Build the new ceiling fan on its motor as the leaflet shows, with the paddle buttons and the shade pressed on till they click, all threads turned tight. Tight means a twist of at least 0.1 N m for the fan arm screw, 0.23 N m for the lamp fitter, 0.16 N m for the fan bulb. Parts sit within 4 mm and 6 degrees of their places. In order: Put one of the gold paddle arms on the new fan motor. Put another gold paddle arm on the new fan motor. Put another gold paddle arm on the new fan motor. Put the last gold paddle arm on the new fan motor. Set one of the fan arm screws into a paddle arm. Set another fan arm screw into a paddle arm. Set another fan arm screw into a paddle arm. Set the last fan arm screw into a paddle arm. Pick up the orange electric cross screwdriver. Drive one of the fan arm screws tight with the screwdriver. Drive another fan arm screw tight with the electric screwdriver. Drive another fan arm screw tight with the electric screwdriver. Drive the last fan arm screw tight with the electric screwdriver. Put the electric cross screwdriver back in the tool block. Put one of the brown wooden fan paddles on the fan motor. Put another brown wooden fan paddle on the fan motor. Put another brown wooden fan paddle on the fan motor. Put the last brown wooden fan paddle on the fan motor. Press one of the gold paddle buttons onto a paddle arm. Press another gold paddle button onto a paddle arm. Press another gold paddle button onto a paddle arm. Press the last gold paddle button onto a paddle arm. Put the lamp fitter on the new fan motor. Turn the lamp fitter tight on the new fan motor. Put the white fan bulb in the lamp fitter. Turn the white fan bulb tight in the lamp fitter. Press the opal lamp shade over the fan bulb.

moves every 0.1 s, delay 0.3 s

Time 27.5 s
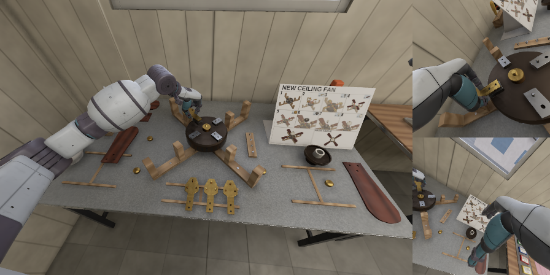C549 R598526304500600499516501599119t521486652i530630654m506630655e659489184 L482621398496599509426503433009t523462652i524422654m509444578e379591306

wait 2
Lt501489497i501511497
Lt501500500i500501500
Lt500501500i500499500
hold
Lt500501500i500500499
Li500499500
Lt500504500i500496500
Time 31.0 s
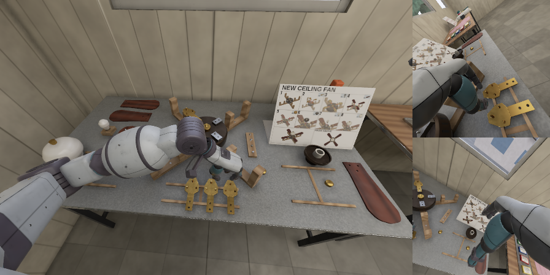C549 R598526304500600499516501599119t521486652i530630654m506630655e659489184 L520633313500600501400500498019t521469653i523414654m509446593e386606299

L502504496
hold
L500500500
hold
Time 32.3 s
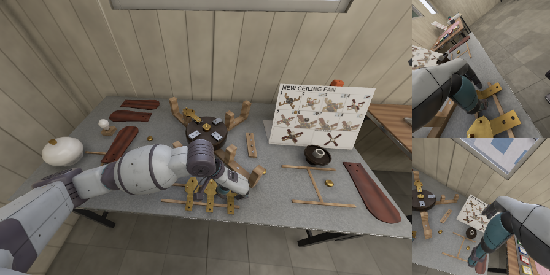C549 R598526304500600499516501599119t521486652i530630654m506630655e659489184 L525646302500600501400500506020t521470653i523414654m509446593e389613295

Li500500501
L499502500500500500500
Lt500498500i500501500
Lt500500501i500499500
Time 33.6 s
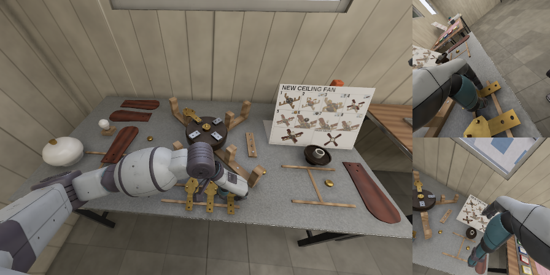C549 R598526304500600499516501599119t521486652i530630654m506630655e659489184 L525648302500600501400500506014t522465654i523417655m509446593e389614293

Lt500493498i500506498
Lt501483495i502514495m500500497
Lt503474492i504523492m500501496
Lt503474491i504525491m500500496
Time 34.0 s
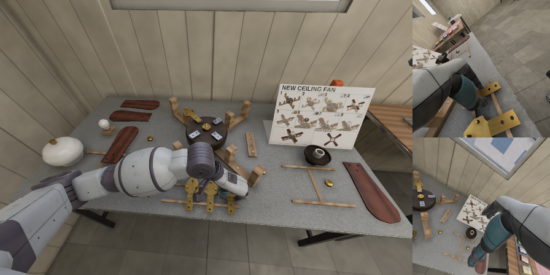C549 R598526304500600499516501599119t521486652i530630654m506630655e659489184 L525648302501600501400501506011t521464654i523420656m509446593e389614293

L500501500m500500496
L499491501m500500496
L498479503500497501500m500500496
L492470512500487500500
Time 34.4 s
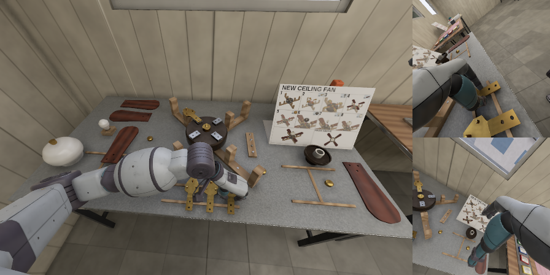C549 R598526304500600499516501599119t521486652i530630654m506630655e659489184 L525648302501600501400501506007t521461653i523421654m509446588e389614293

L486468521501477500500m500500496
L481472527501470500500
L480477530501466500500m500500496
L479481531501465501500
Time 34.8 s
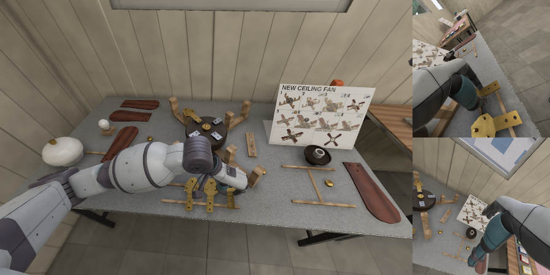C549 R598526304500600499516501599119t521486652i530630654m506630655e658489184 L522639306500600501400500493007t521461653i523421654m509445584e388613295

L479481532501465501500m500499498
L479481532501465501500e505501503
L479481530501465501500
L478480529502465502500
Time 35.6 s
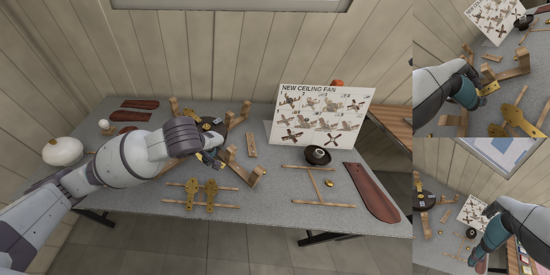C549 R598526304500600499516501599119t521486652i530630654m506630655e659489184 L504621331499600501453500412008t521461653i523421654m509445579e387613293

L487496515501480503500e512496511
L489499513500483502500e497476520
L490499513500483502500e484451533
L488498514500483502500e479436537
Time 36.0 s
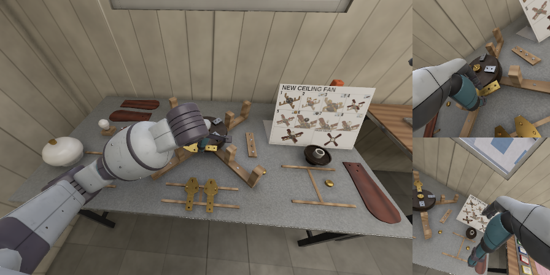C549 R598526304500600499516501599119t521486652i530630654m506630655e659489184 L495616341497600500495500400008t521461653i523421654m509445579e395615297

L487498514500482501500e482434534
L487499514500482500500e487437529
L487499514500481500500e493442525
L485498517499479500500e498442522
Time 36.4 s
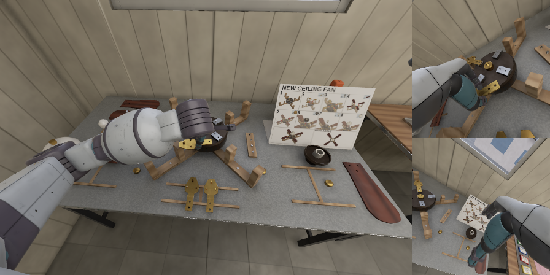C549 R598526304500600499516501599119t521486652i530630654m506630655e659489184 L491615347496600500520501402008t521461653i523421654m509445579e390598309

L484498519499476501500e501443521
L484501518499477501500e504454516
L487506515499481500500e503473509
L491507510500488500500e504486505
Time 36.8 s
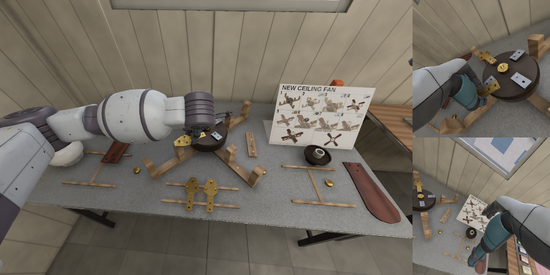C549 R598526304500600499516501599119t521486652i530630654m506630655e659489184 L484615353496600499549501413008t521461653i523421654m509445579e386572320

L496504504500495501500
L499500501
hold
L501500500500500500500
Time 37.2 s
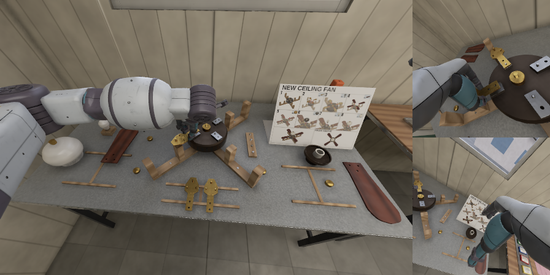C549 R598526304500600499516501599119t521486652i530630654m506630655e659489184 L479618359496600497568500427008t521461653i523421654m509445579e387559324

L501500500
L500500500
hold
hold
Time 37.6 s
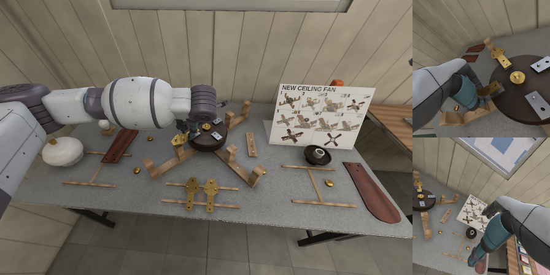C549 R598526304500600499516501599119t521486652i530630654m506630655e659489184 L479618359496600497568501427008t521461653i523421654m509445579e388558324

L501503500500500501500
L502506501501500502500e505499503
L502508501e504496503
L502507500e502493503
L501507499e500493502
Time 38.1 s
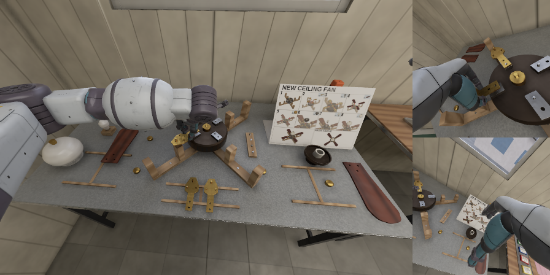C549 R598526304500600499516501599119t521486652i530630654m506630655e659489184 L480619359495600497568501427008t521461653i523421654m509445579e388559325

L500506500t504476492e501493502
Le500495501
L500501500
hold
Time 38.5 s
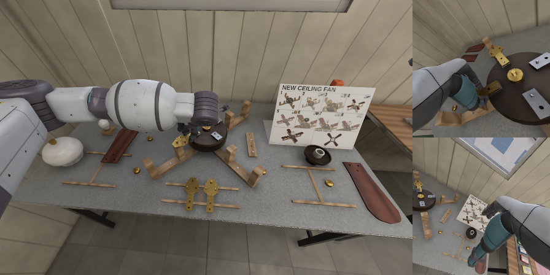C549 R598526304500600499516501599119t521486652i530630654m506630655e659489184 L480622359494600498568502427008t521461653i523421654m509445579e390557326

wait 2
Ri499500500m500492500
Ri496500500m500468494
Ri493500499m501439471
Ri493500499m502438446
Rm502464453
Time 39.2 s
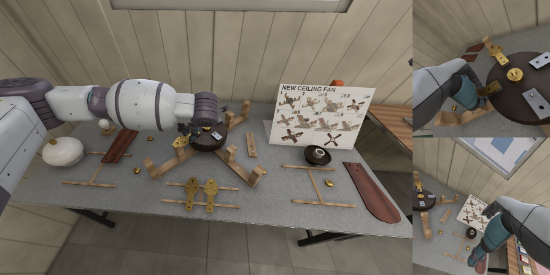C549 R598526304500600499516501599119t521486652i530630654m506628655e659489184 L480622359494600498568502427008t521461653i523421654m509445579e390555326

Rm501488475
Rm501497491
Rm501499494
hold
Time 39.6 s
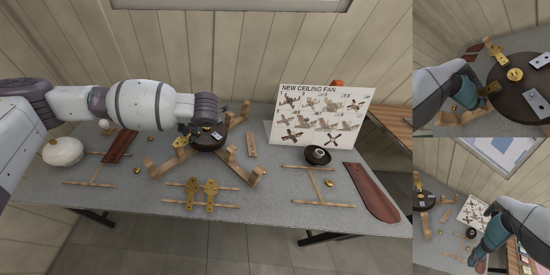C549 R598526304500600499516501599086t521486652i522629653m508557604e659489184 L480622359494600498568502427008t521461653i523421654m509445579e390555326

hold
Rm500500499
hold
hold
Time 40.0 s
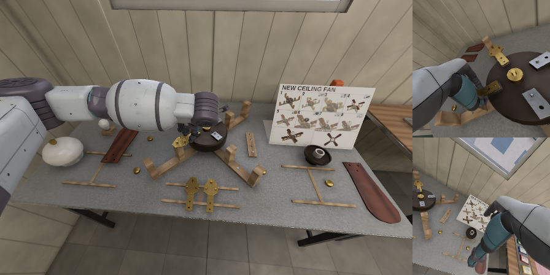C549 R598526304500600499516501599085t521486652i521629653m509554594e659489184 L480622359494600498568502427008t521461653i523421654m509445579e390555326

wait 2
Lt502488497i502513497
Lt500499500i500501500
Lt500501500i500499500
hold
Lt500501500i500500499
Li500499500
Lt500505500i499496500m500500501
Lt500508500i499494500m500501506
Lt501506500i500496500m500500507
Li500499500m500500507
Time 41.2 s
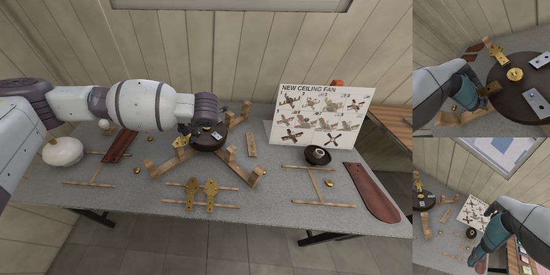C549 R598526304500600499516501599085t521486652i521629653m509554593e659489184 L480622359494600498568502427012t521464653i523418655m509445579e390555326

L500497500i500501500m499500507e500493501
L500491500m499501506e500482503
L500484500e501473504
L500480500m500500502e501469504
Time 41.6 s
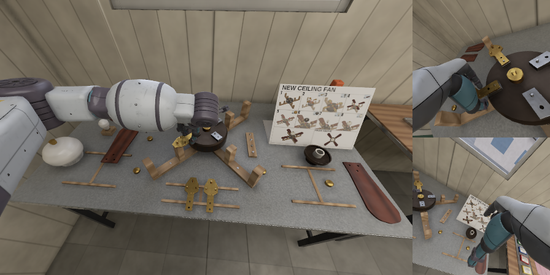C549 R598526304500600499516501599085t521486652i521629653m509554593e659489184 L480623359494600498568502427021t522470653i523413655m509445587e390555326

L500480500e501471503
L500484500e501477502
L500490500e501485501
Lm500500501
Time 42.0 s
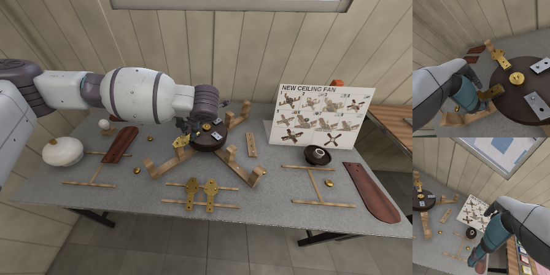C549 R598526304500600499516501599085t521486652i521629653m509554593e659489184 L480616359494600498568503427020t522470653i523414655m508446592e390545327

L500499500
hold
hold
hold
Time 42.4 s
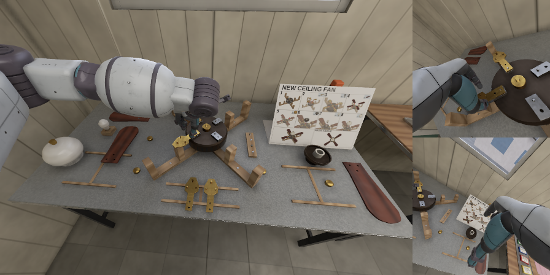C549 R598526304500600499516501599085t521486652i521629653m509554593e659489184 L480612359494600498568502427020t522470653i523414655m508446593e390539328

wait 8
R501500500
R505501501501500500500
R511502503
R517503505501501501500
R523504507502502501500
R527507508
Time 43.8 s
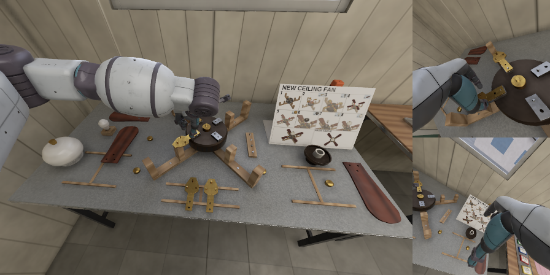C549 R599526304500600499516501599085t521486652i521629653m509554593e659491184 L480612359494600498568502427020t522470653i523414655m508446593e390539328

R530510510502501500500
R532513512502501500500
R532517513501502500500
R532520515e510541513
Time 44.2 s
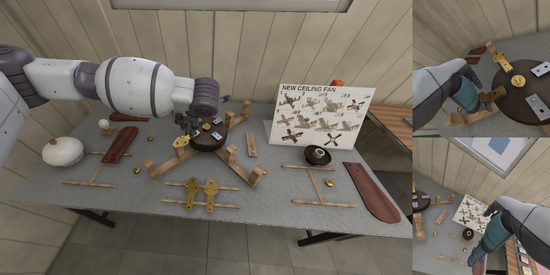C549 R608528307498600502517499599085t521486652i521629653m509554593e663501184 L480612359494600498568502427020t522470653i523414655m508446593e390539328

R530523516e509544516
R527526517e507542516
R523527518e505538518
R518526518499500498500e504537521
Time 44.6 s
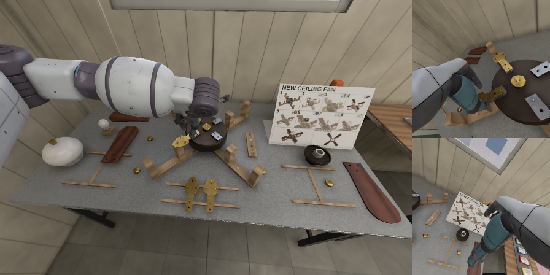C549 R621535313497600503519497598085t521486652i521629653m509554593e668518188 L480612359494600498568502427020t522470653i523414655m508446593e390539328

R515527517498499498500e502535520
R511523517
R507522515499499499500
R504516513499499498500
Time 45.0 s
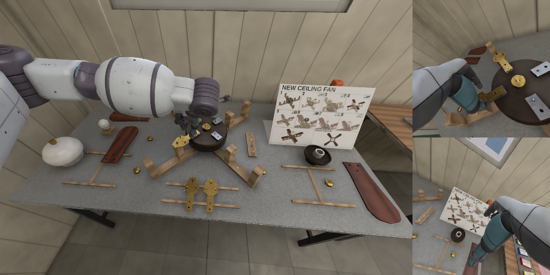C549 R631546321498600503518498598085t521486652i521629653m509554593e670537196 L480612359494600498568502427020t522470653i523414655m508446593e390539328

R502513510499499498500
R501509507499499499500
R500504503
R500501501
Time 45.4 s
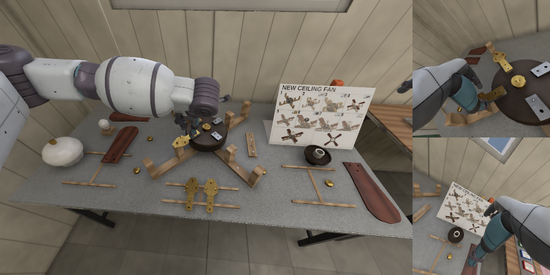C549 R634555327499600501516499599085t521486652i521629653m509554593e670548204 L480612359494600498568502427020t522470653i523414655m508446593e390539328

R500500500
hold
hold
hold
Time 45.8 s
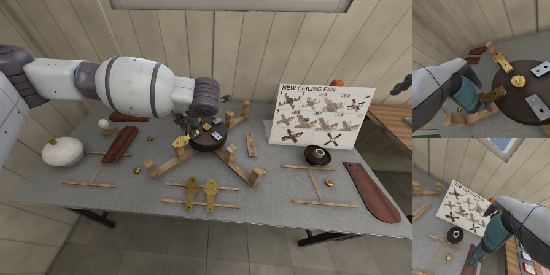C549 R635557329500600500515500599085t521486652i521629653m509554593e670551207 L480612359494600498568502427020t522470653i523414655m508446593e390539328

R499490500t500502501i500492502 L500491500e500488500
R496482499500499500500t500505501i500488502 L498482500500502500500e496481498
R481489496500493500500t500508501i500487501 L490475502500511499500e480479488
R465505493500487500500t500510501i500489500 L481475503500520498500e461482476
R453518491500484500500t500511501i500490500 L475473504500526498500e448483466
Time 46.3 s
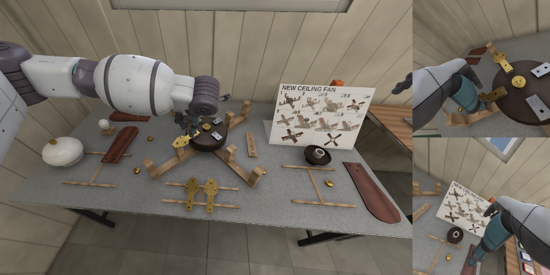C549 R634555329500600500515500599082t521487652i521624654m509554593e670551207 L480610359494600498568502427020t522470653i523414655m508446593e390537328

R449529491500482500500i500490500 L472475504500530498500e443490458
R449536491500481500500i500489500 L472476505500531497500e441494451
R450538492499481500500t500502498i500489500 L473476506500531497500e445497448
R450536492499481501500t500506499i500489500 L474475506500530497500e451498448
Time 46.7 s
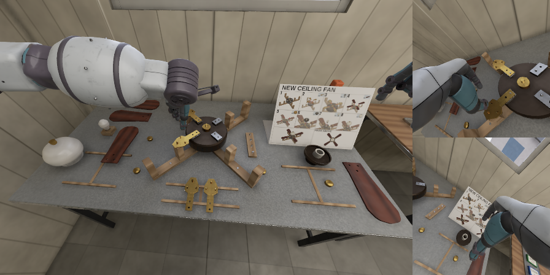C549 R619558326500600500496500600061t522501655i521609655m509554593e669554210 L472599361495600499543501410020t522470653i523414655m508446593e377529319

R450537492499482501500t500509499i501490500 L475479505499527497500e458501452
R449537491500482501500t500510500i501490500 L480484504499521497500
R450535491500481501500t499510500i500495500 L487488504500514497500
R450536492499481501500t500511500i500496500 L494494502500507498500
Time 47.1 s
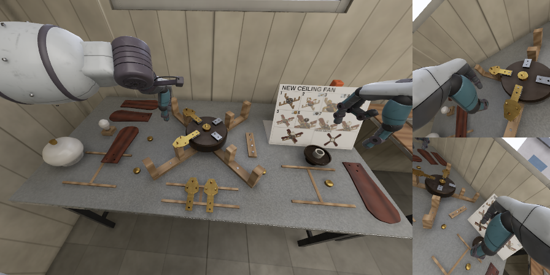C549 R597574322501600500468500595048t522506653i522595655m509554593e668561211 L461589363497600500499500400020t522470653i523414655m508446593e355526299

R451536493499482500500t500511500
R450536492500482500500t500511500 L500501501500501500500
R450536491500482501500t500502500i500496500
R449536491500482501500t501510498i502487497m500500497
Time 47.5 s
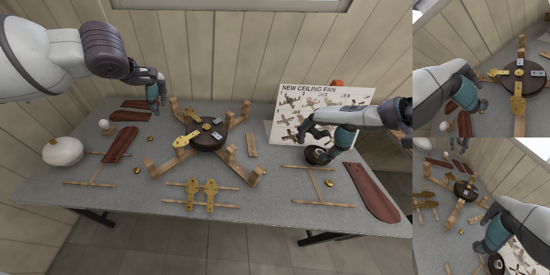C549 R576589318500600500444500583031t521519653i522587655m509554593e664574218 L456584364500600500482500402020t522470653i523414655m508446593e347527288

R449535491500482500500t500501500i500501500m499500500
R449535491500481500500i499504501m500500501
R450535491500481501500t500500501i499507502
R450535490500482501500
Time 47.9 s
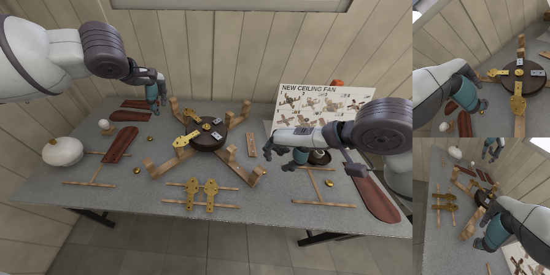C549 R554604314500600500424500564017t522529652i524578653m509554591e656590228 L456585364500600500481500402020t522470653i523414655m508446593e346528288

R449535490500482500500t500502500i500501500
R449535490500482500500
R450535490499482501500
R454533491500484501500
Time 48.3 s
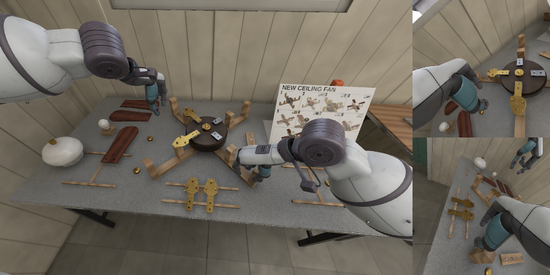C549 R532619310500600500409500541020t522529653i523586655m509554593e644605238 L456585364500600500481500402020t522470653i523414655m508446593e346527288

R460529492500486500500
R471522493500489500500
R482516496500493501500
R492508498500497501500
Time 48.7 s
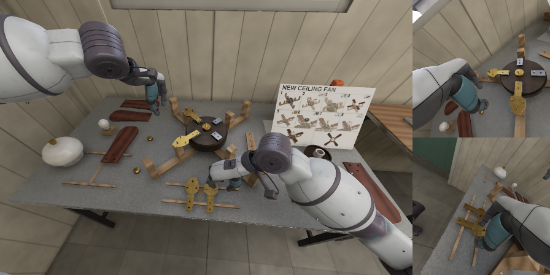C549 R512634305500600500401500517020t522530653i523586655m509554593e630617248 L456585364500600500481500402020t522470653i523414655m508446593e346527288

hold
hold
R500500500
hold
